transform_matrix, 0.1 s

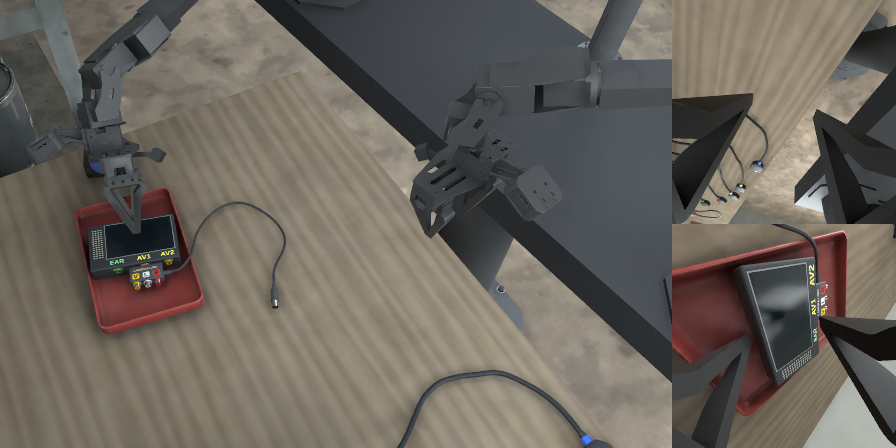R 660 -145 43, 23 58 -78, 23 75 63, 66. L 362 163 149, 9 6 -99, -99 -8 -9, 58. Camera 827 459 827, -41 -44 -80, -79 61 6
right matrix: -0.944 0.232 0.233 0.660 0.326 0.745 0.581 -0.145 -0.038 0.625 -0.780 0.043; gripper: 0.066
left matrix: 0.084 -0.993 0.086 0.362 -0.995 -0.079 0.061 0.163 -0.053 -0.091 -0.994 0.149; gripper: 0.058

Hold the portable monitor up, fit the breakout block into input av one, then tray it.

right matrix: -0.945 0.240 0.222 0.658 0.325 0.771 0.548 -0.151 -0.040 0.590 -0.807 0.039
